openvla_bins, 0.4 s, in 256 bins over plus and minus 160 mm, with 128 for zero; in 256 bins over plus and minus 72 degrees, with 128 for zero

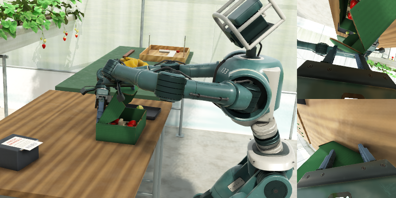R -210 89 1783, -4 91 -41, -18 39 90, 72. L -95 -49 1674, 16 26 95, -99 -1 16, 56. Base. Camera 643, 5 -96 -28

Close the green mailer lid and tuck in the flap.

128 128 128 128 128 128 166 141 153 133 133 119 160 110 128 128 128
